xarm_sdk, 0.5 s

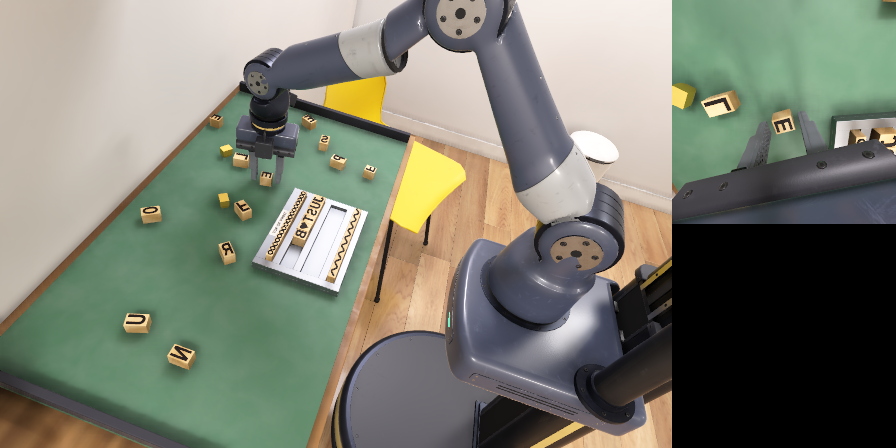R 598 -82 34, 0 0 -100, -98 -21 0, 38. Base. Camera 351 536 627, 9 -68 -73, -94 -29 15
arm.set_servo_cartesian([598.5, -82.1, 34.2, 179.9, 0.1, -77.9])
arm.set_gripper_position(294)
base.move(0.0, 0.0, 0.0)

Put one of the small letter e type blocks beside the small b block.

arm.set_servo_cartesian([598.2, -81.9, 32.9, 179.9, 0.1, -77.9])
arm.set_gripper_position(109)
base.move(0.0, 0.1, 0.0)
